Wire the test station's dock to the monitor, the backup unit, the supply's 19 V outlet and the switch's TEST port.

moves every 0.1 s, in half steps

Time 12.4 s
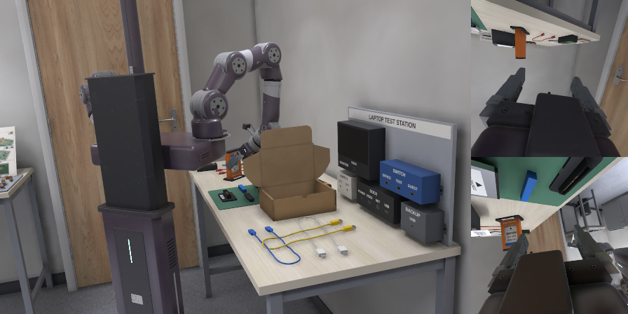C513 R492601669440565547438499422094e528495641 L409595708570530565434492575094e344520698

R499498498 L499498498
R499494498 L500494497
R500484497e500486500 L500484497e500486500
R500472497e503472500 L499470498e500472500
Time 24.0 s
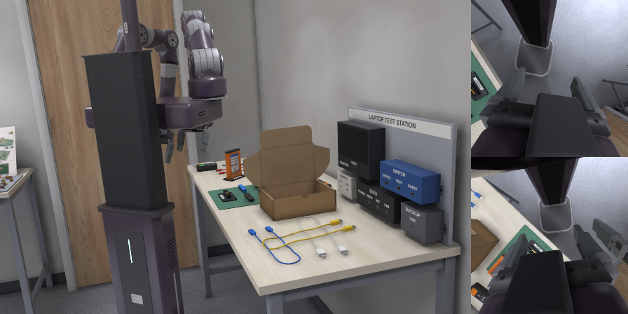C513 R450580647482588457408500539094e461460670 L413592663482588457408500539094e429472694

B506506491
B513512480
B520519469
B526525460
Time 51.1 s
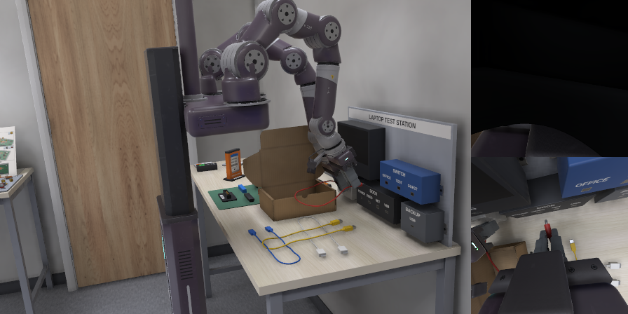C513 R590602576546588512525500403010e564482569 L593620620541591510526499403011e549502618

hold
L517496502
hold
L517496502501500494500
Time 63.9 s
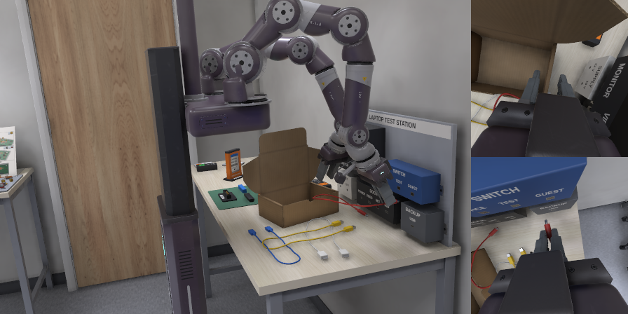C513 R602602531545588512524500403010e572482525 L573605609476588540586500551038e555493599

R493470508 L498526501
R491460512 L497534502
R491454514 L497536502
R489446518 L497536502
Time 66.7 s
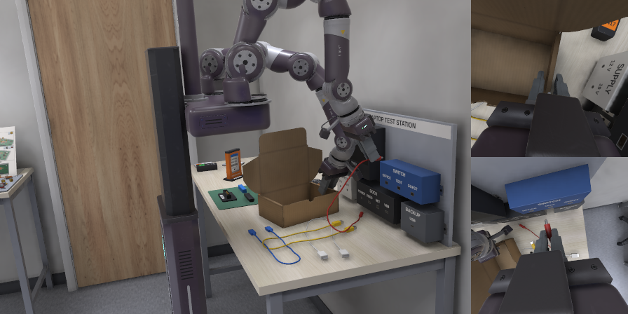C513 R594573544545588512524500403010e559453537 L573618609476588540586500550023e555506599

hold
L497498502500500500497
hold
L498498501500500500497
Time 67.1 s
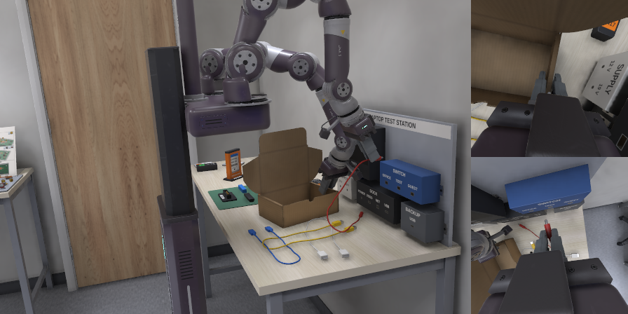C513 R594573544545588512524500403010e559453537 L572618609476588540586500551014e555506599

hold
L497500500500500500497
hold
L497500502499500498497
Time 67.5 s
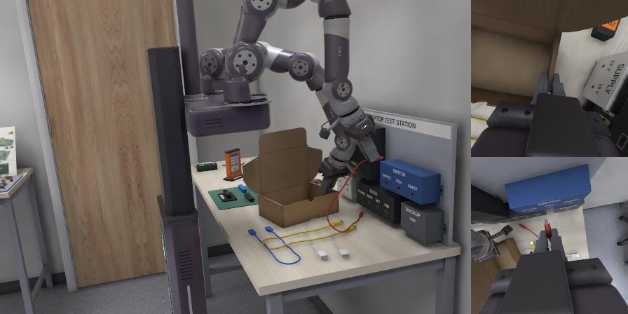C513 R594573544545588512524500403010e559453537 L573618609476588540586500550011e555507599

hold
L497500502
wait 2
L497500502500502500500
L495500504500504500500
L494500505500508500500
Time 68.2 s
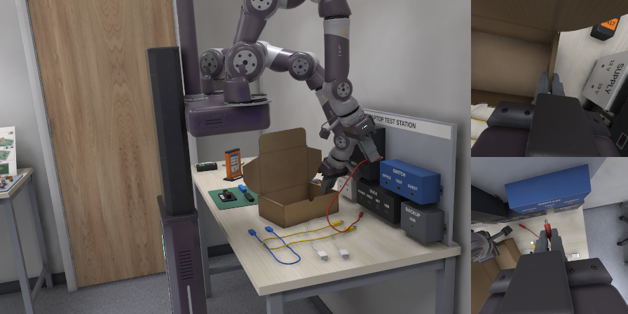C513 R594573544545588512524500403010e559453537 L572618610477589541587500549010e554506599

L493500508500512500500
L492500509501514502500
L492500509500514500500
L492500509500516500500
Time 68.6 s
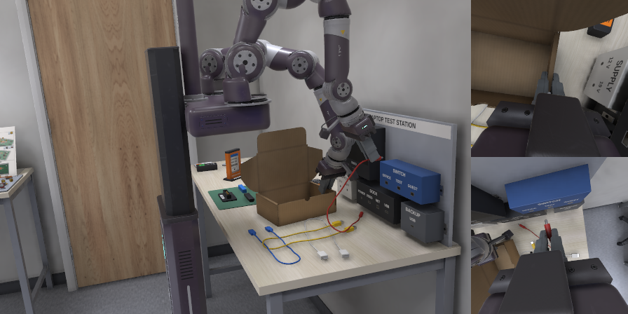C513 R594573544545588512524500403010e559453537 L571618611481588543591500541010e554504598

L492498509500516500500
L493498508501514502500
L494498505500512500500
L494498505500510500500
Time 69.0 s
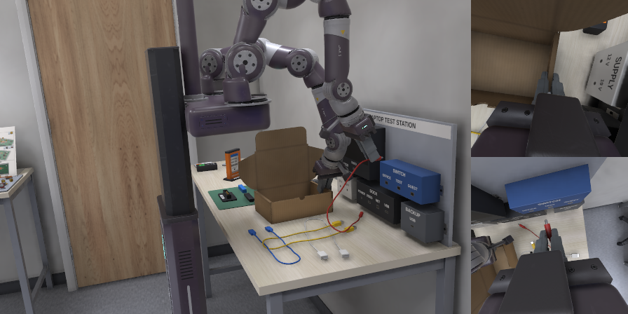C513 R594573544545588512524500403010e559453537 L570618612486588545595500531010e553503597

L494498505500510500500
L495498504500508500500
L495498504500506500500
hold
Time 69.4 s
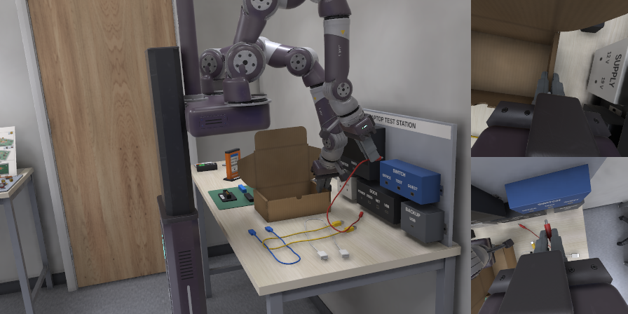C513 R594573544545588512524500403010e559453537 L570618612488588545597499526010e553502597

hold
hold
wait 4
L487498500
L475498496
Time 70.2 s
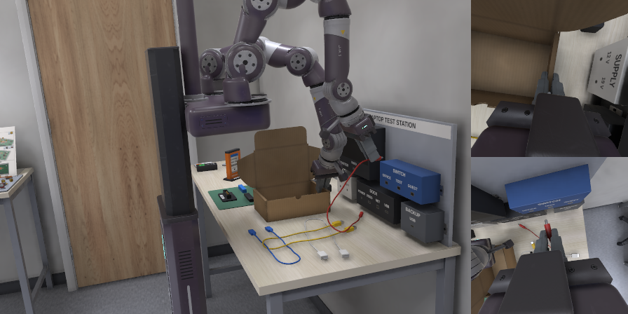C513 R594573544545588512524500403010e559453537 L569618612489588545597499525010e553502596

L461498492
L450498490
L440498487
L435498487
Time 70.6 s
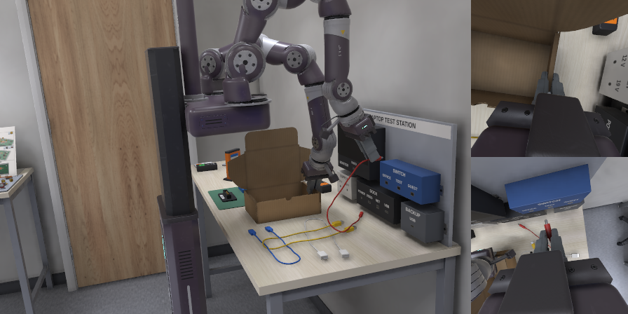C513 R594573544545588512524500403010e559453537 L561618610489588545597499525010e550500592

L432498486
L433498488
L439498489
L444498489
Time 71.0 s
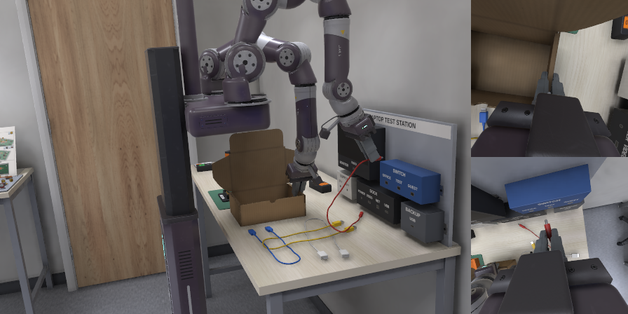C513 R594573544545588512524500403010e559453537 L547618607489588545597499525010e544498586

L453498491
L460498493501500502500
L469498496
L475498496500500500526
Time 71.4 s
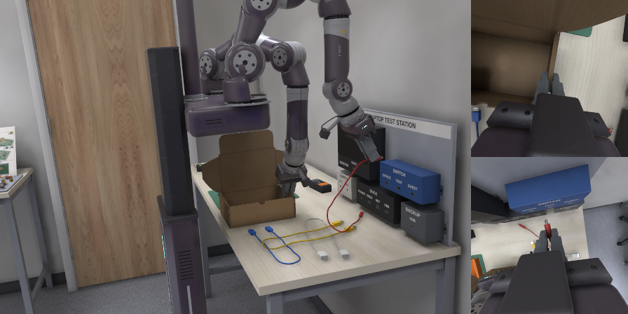C513 R594573544545588512524500403010e559453537 L538618604489588546597499525010e540498581

hold
L493500500
L497500502
hold
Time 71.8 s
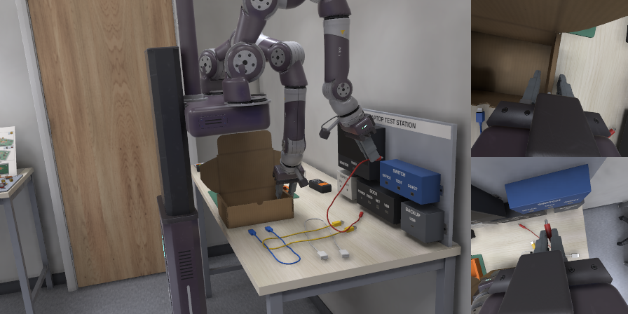C513 R594573544545588512524500403010e559453537 L536618604489588546597499525036e539498580

hold
L498496501
L498480501
L498464501
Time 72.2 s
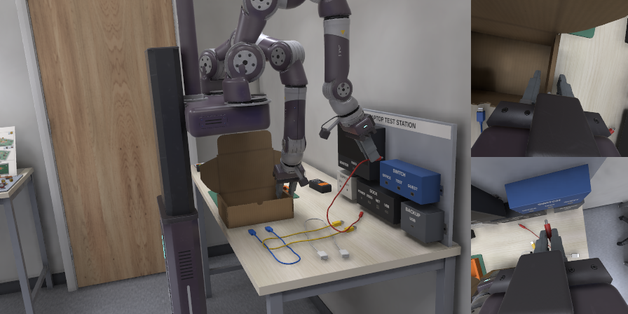C513 R594573544545588512524500403010e559453537 L536616604489588546597499525036e539496580

L498472501
hold
L497498502
hold
R499498498 L498496501
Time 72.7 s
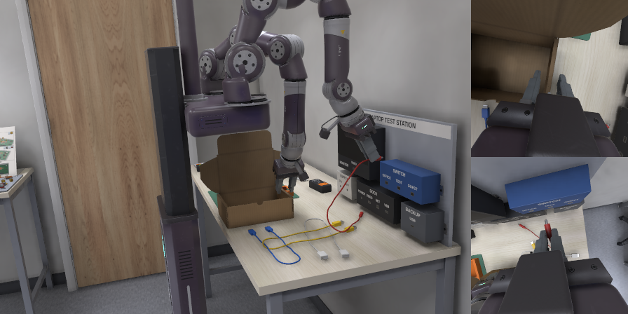C513 R594573544545588512524500403010e559453537 L536613604489588546597499525036e539493580

R496506485 L502480499500502500500
R496516471 L512464496500508500500
R495524456 L539466485500520500500
R495528451 L566480478500532500500
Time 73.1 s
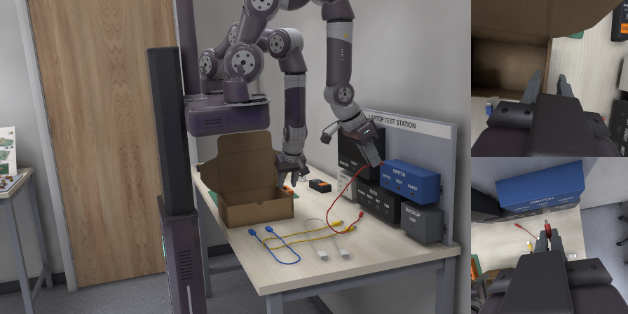C513 R594577538545588512525501403010e561457532 L540607602492588546598499518036e538487581

R497526452 L587496469500544500500
R494522459 L601508464500552500500
R493518468500500500500 L607516462500554500500
R495512476 L607518462500554500500
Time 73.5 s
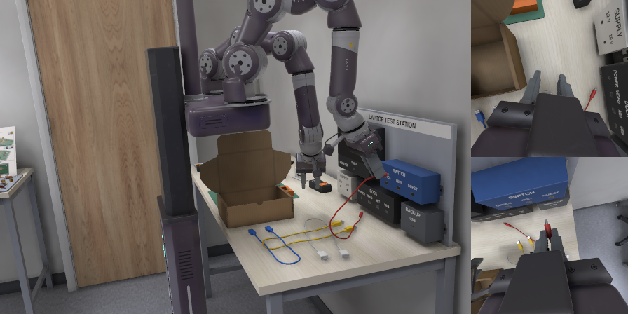C513 R594582529545588512525501403010e562462523 L561608595508588546599500483036e541491581

R496506488 L604518462499554498500
R498500497 L598516464499552498503
L589514465499546498500
L577512469499540498500
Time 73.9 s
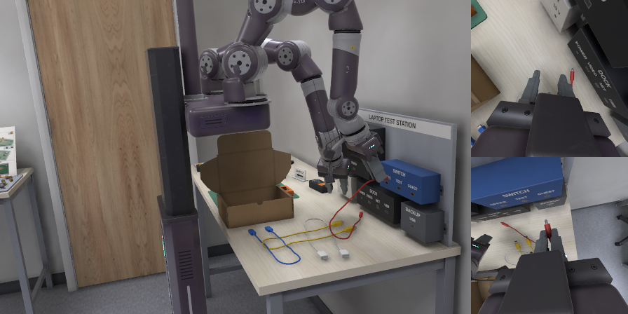C513 R594583527545588512525501403010e562463521 L582612587523588541586501449039e544498582

L565510473499536498500
L554510479499530498500
L542508483497522500500
L530504487497518500500
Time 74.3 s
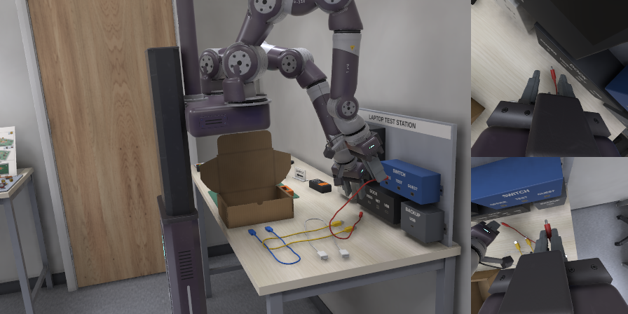C513 R594583527545588512525501403010e562463521 L594614583532588535573501432039e546503584

L515502494
hold
hold
hold
L498498501
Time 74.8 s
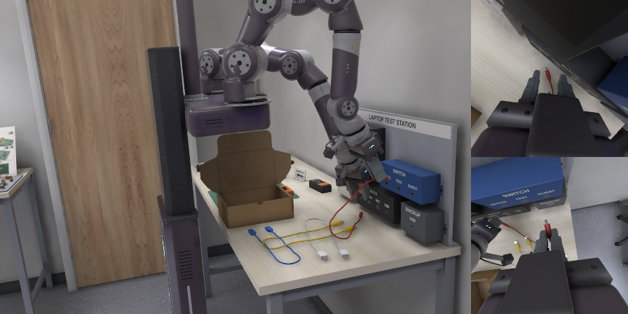C513 R594583527545588512525501403010e562463521 L597614582533588533570500429039e547504584

hold
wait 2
L500518500502492499495
L503538498502484499492
L502550496500482500500
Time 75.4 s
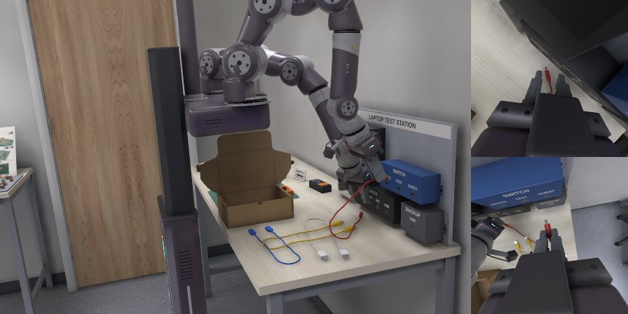C513 R594583527545588512524501403010e562463521 L597618581531588536574501433031e546511584

L500552497499486498500
L498548501
L497538502499498498500
L498524501
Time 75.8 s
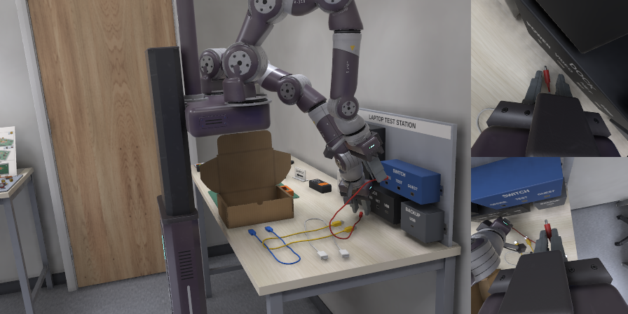C513 R594583527545588512525501403010e562463521 L598628581529588537579500438031e544524585

L497514500
L500508500
L498508501
hold
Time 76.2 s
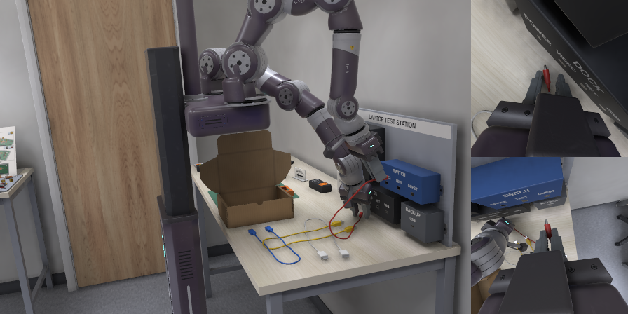C513 R594583527545588512525501403010e562463521 L598630581529588537579500438030e543528586

hold
hold
L496500505
L495496506
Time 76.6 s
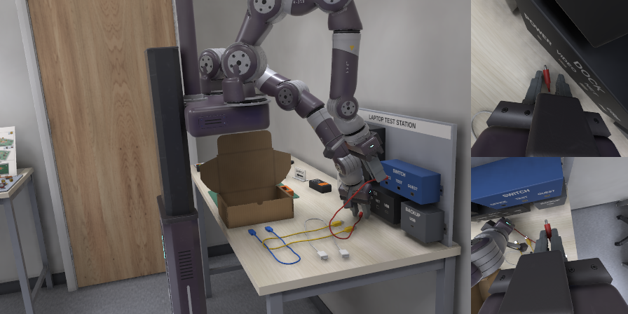C513 R594583527545588512525501403010e563463521 L597630581530588537578499438031e543527586

L495498506
L497502502500500500469
hold
hold
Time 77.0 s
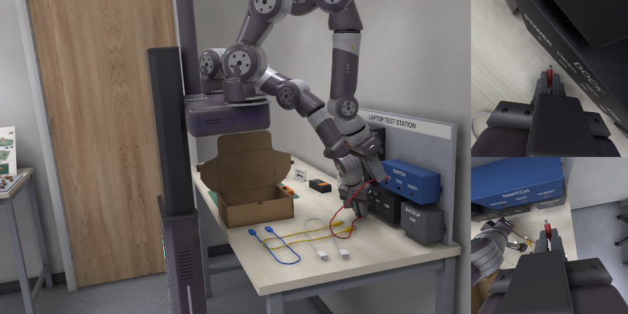C513 R594583527545588512524501403010e562463521 L598630581530588537578500438012e543527586

hold
hold
hold
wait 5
L495500504
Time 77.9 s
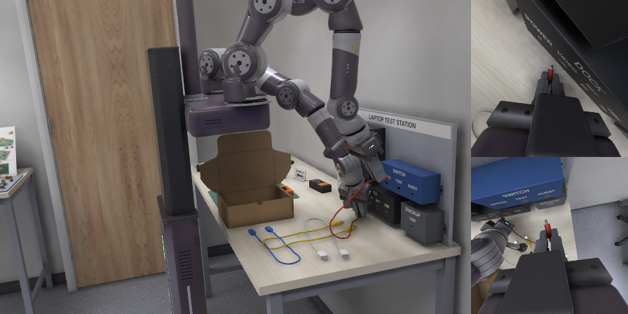C513 R594583527545588512525501403010e562463521 L597630581530588537578499438011e543527586

R498496504 L496496505
R502488513500498500500 L492482513
R509482526499496498500 L488464521500502500500
R519490546499494498500 L483446530500504500500
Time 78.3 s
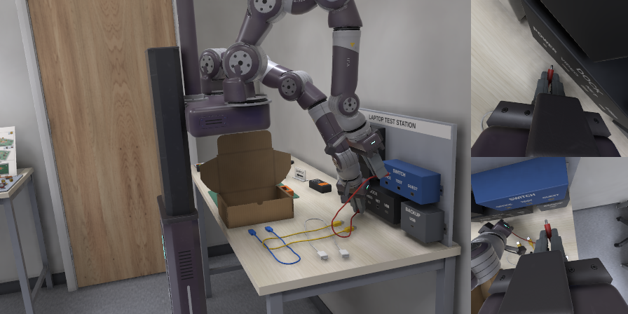C513 R595581529545588512526500403010e562461523 L596627583530588537578500437011e545520586

R525508564500490500500 L478436537500504500500
R531524577500488500500 L474424545501504502500
R532532586500488500500 L473416550501504502500
R519536591502492499500 L473412553501506502500
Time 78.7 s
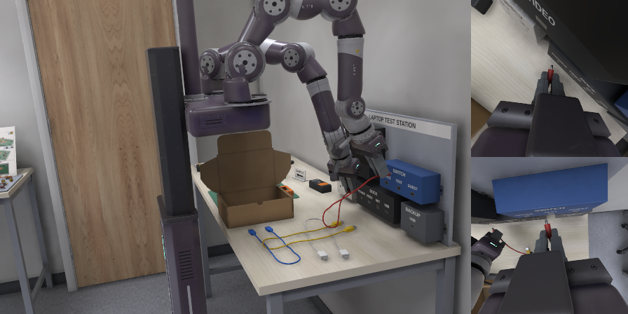C513 R602587547544589516534500406010e567466536 L591610593532588535575499434011e548499588

R503540593 L471414557501510502500
R482540586500502497500 L467426560503518498500
R469538578499504498500 L466444561505528496500
R459532566500506500500 L471482552505536496500
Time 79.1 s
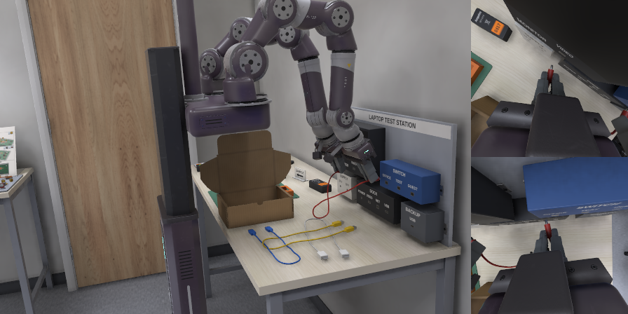C513 R600595563545588515533500405010e568475553 L586597604537587531565499424011e546481595

R458528554500508500500 L480516543503540498500
R461524542500510500500 L488532537499540498500
R468522534500508500500 L492530533496536501500
R473516528500506500500 L493524530497530502500
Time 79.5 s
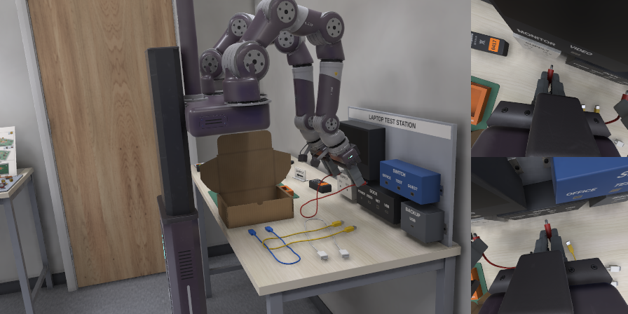C513 R591601573546588512526500403010e565480565 L583603613546587518539499408011e545484605

R478510521 L495520526498526504500
R487504512 L497516522498520504500
L498510517498514501500
L497506510498508501500
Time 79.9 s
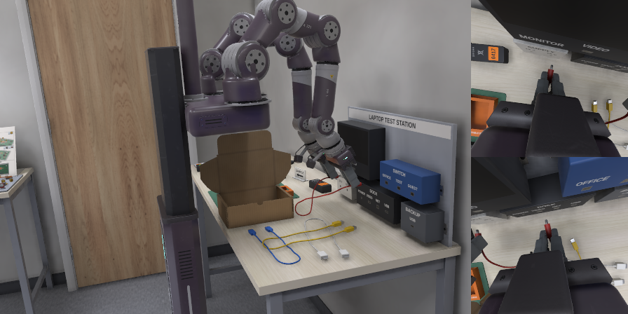C513 R589602576546588512525500403010e564482569 L583606617546588511526498404011e545487613

Re503500500 Le487504510
hold
hold
hold
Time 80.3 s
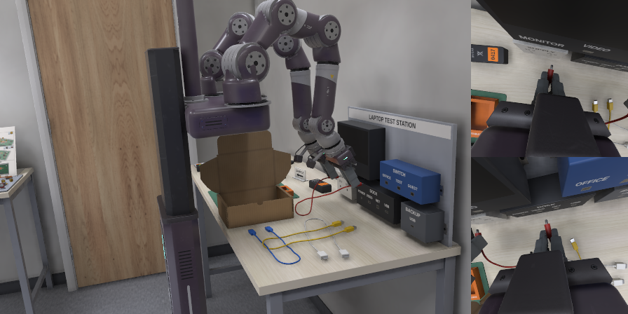C513 R589602576546588512525500403010e564482569 L583606617546588511526498403011e544487614

hold
hold
L500512500
L506528501
L508542501
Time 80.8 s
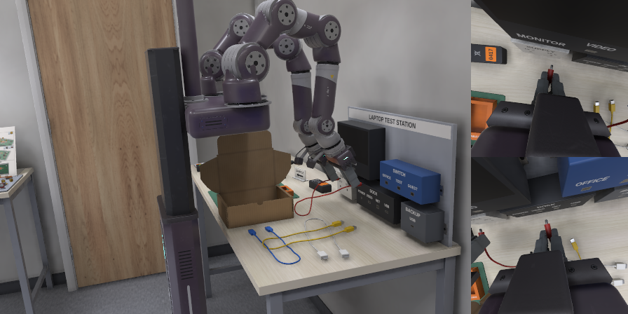C513 R589602576546588512525500403010e564482569 L584610618546588511526498403011e545490614

R499500498500502500500 L508544501
L511540502
R497498500 L514532502
L515520504
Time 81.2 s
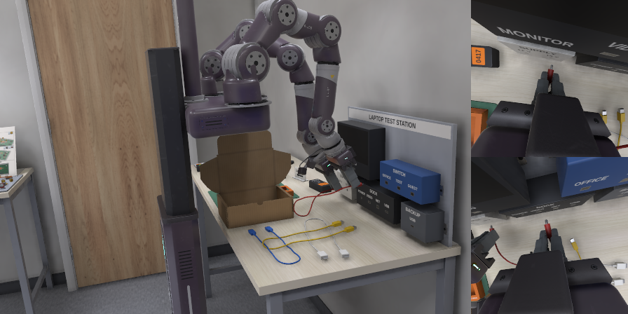C513 R589602575546588511524500403010e564482569 L587619618545588511526498403011e547499615

L515510504
L511504504
R498498501 L511498504
L510498503
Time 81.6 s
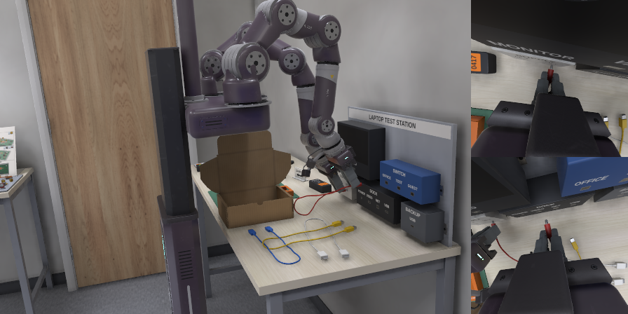C513 R589602575546588511524500403010e564482570 L590620619546588511526498403011e548501616

L510498503
L517498502
L521496502500502497500
L518494501
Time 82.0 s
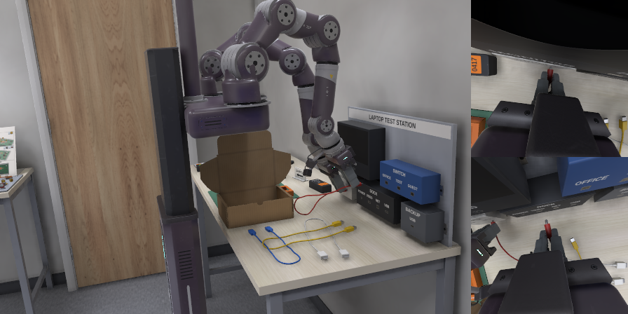C513 R589602576546588511524500403010e564482570 L591620620544589511526499403011e549502616

hold
hold
L509496498
L503496498
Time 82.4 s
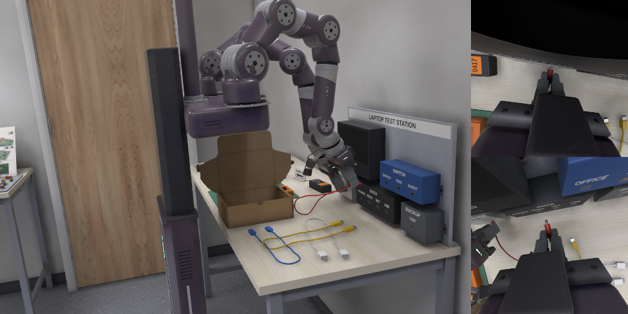C513 R589602576546588511524500403010e564482570 L591620620544589511526499403011e549502617

L496496495
L491496494
L491498494
L491500494500502500500
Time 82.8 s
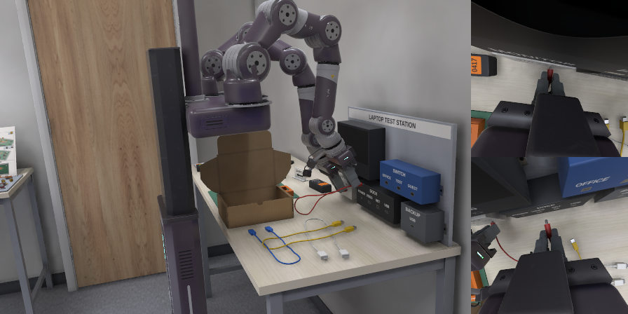C513 R590602576545588511524500403010e564482570 L591620620546588511526499403011e548502616

L494500495
L498500497
L502500499
L507500500
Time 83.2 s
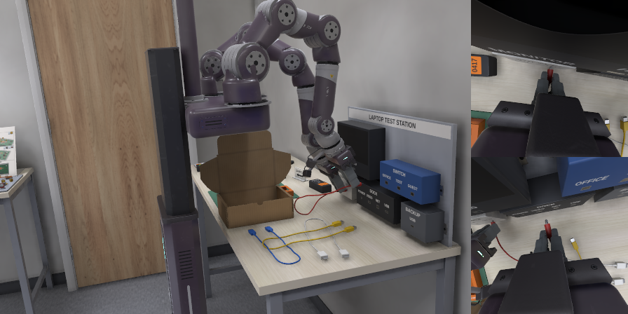C513 R589602576546588511524500403010e564482570 L591621620546588511526499403010e548502616

L513500500
L517500502
L518498501
hold
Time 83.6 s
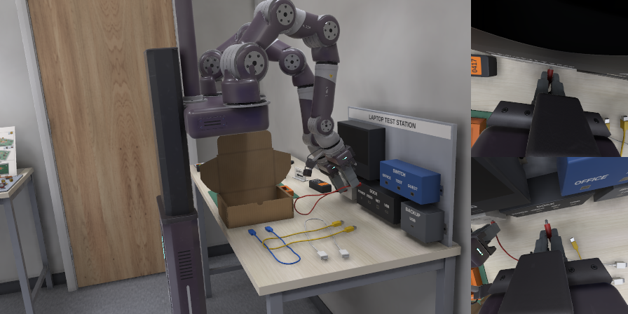C513 R589602575546588511524500403010e564482570 L591621620544589511525499403011e549502617

hold
L509498498
L502498496
L495498496
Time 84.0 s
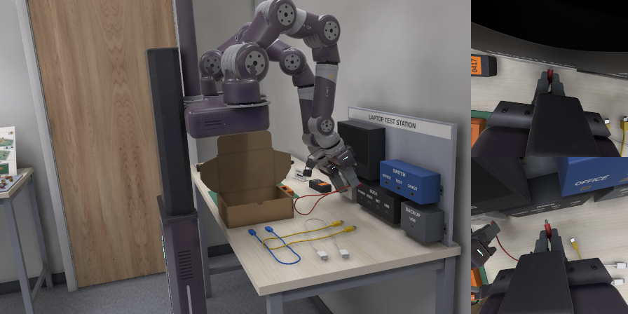C513 R589602576546588511524500403010e564482570 L591621620545589511526499403011e549502616

L488496494
L488498494
hold
L492498493
